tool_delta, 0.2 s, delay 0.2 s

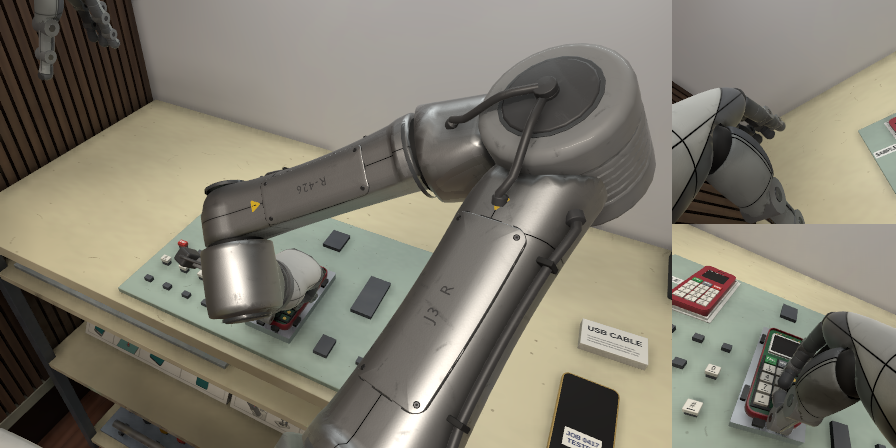R -69 589 511, -15 97 18, 58 -6 81, 0, tips 18 40 122, 19 60 124, 7 47 74, -10 45 66. L -351 305 719, 0 100 0, -32 0 -95, 104, tips 9 10 133, 25 -112 135, 7 -113 135, -11 -113 131. Camera 628, 1 65 76, 100 -2 0

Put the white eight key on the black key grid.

R500500497t500499500i500502500m500500501r500500500 L500500500
